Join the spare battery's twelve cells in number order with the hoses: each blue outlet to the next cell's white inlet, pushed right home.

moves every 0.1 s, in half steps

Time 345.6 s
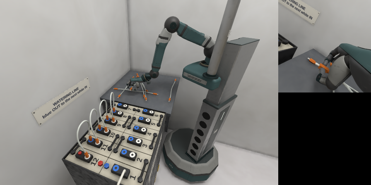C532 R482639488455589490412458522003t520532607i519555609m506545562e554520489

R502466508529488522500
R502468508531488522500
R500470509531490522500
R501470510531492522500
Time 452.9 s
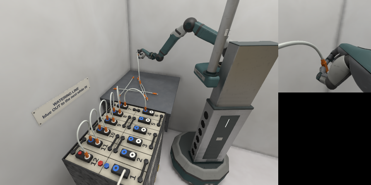C532 R497595577417551523474428564001t521535605i518557608m507545563e595521518

R521410436489492512500
R526424423487492511500
R533438413487490511500
R536460413486490508500
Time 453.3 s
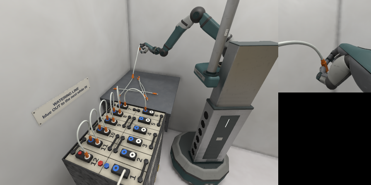C532 R502578562412545514476431568001t521536605i518557608m507545563e602506510

R533478418488490505500
R526492435490492501500
R518500450493494501500
R512502470495496502500
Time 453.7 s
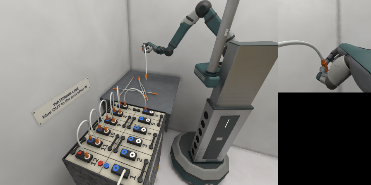C532 R508575548410543506474435572001t521536605i518557608m507545563e606499504

Rt500519488i505479484m500500499
Rt499516491i504482487m500501498
Rt498512494i503485490
Rm500500499
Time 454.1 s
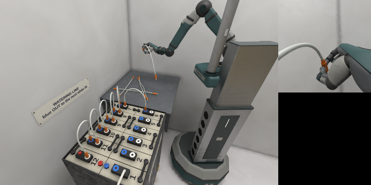C532 R509575546410542505474436572002t520535605i519557608m507546561e606498503

Rt500516491i504482487m500499501
Rt502519489i504480485
Rt503521487i505478482
Rt503523485i506477480m500500501
